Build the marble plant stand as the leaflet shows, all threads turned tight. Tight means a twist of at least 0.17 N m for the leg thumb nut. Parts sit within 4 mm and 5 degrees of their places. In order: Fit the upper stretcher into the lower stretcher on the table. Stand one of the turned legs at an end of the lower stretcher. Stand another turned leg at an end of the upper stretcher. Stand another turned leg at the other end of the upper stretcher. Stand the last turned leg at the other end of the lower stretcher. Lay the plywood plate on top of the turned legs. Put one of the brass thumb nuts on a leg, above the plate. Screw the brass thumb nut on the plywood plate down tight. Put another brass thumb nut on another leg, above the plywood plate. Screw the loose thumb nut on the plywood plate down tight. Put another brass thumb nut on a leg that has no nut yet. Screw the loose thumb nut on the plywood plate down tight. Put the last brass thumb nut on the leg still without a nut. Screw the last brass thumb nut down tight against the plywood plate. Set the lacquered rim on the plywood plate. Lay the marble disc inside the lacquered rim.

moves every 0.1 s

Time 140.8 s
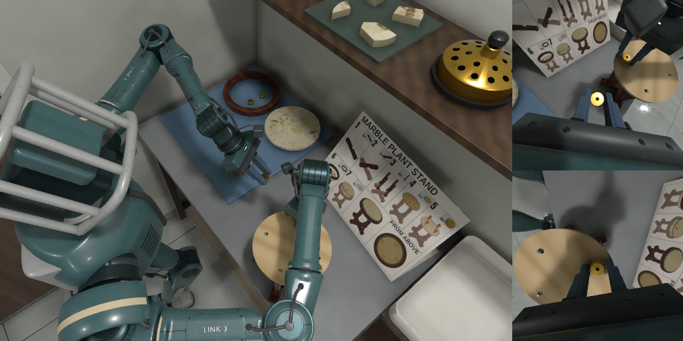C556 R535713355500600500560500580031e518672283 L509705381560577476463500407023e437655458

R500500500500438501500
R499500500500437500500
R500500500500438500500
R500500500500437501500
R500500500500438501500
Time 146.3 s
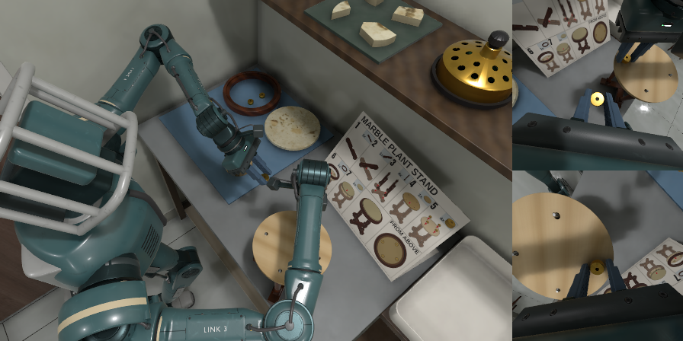C556 R535713355500600500496500600031e518672283 L509705381560577476463500407023e437655458

R500500500500439501500
R500500500500438501500
R500500500500446501488
R500500500500488500500
R500500500500533500500
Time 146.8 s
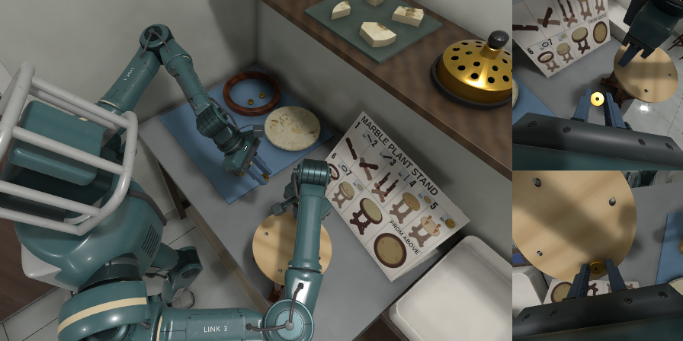C556 R535713355500600500437500577031e518672283 L509705381560577476463500407023e437655458

R500500500500558499500
R500500500500561499500
R500500500500561499500
R500500500500562499500
R500500500500563499500
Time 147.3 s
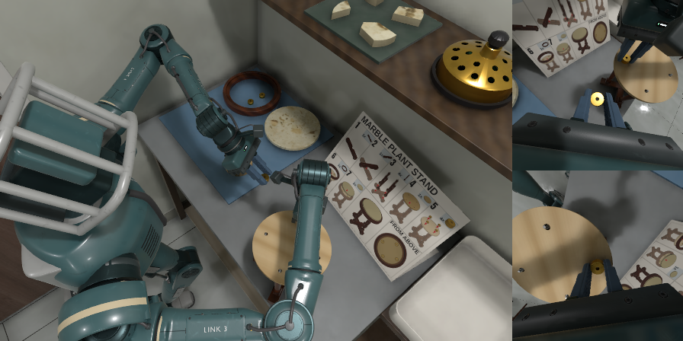C556 R535713355500600500541500591023e518672283 L509705381560577476463500407023e437655458

R500500500500562499500
R500500500500563499500
R500500500500563499500
R500500500500562499500
R500500500500562499500
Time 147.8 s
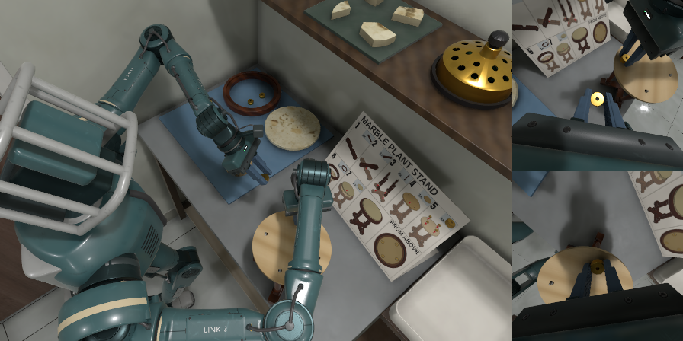C556 R534713355500600500600500503023e518673283 L509705381560577476463500407023e437655458

R500500500500562499500
R500500500500563499500
R500500500499562499500
R500500500499562499500
R500500500499563499500
